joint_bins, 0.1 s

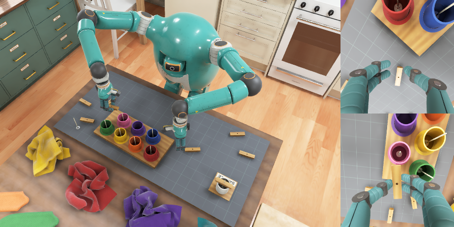R joints 130 57 -105 91 119 -72 42, 526 -125 126, -1 8 -100, 98 18 0, 14, tips 0 -17 145, 12 15 147, -12 15 147. L joints 118 74 -96 99 103 -79 85, 522 263 100, 5 4 -100, -80 -60 -6, 27, tips 0 23 145, 12 -22 147, -12 -22 146. Torso joints 433. Base. Camera 1129 570 1207, -52 -31 -79, -51 86 1

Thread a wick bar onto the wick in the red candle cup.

131 123 129 127 130 131 143 0 128 128 128 128 128 128 128 128 128 124 138 127 135 128 131 120 56 128 128 128 128 128 128 128 128 128 128 128 128 128
